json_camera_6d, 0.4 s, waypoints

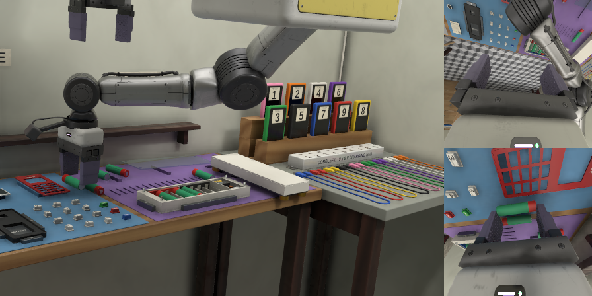R -299 54 1300, -9 97 22, -70 -22 68, 64. L -230 -216 1183, -9 97 22, 68 -10 73, 94. Base. Camera 405, 9 -97 -22
{"right": {"position": [-0.299, 0.054, 1.300], "rotation": [-0.710, 0.097, -0.698, -0.699, -0.221, 0.680], "gripper": 0.064}, "left": {"position": [-0.230, -0.216, 1.183], "rotation": [-0.729, -0.214, 0.650, 0.678, -0.104, 0.727], "gripper": 0.094}, "base": [0.000, 0.000, 0.000]}

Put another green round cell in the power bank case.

{"right": {"position": [-0.209, 0.038, 1.277], "rotation": [-0.720, 0.096, -0.688, -0.689, -0.219, 0.691], "gripper": 0.054}, "left": {"position": [-0.230, -0.216, 1.183], "rotation": [-0.729, -0.214, 0.650, 0.678, -0.104, 0.727], "gripper": 0.094}, "base": [0.000, 0.000, 0.000]}
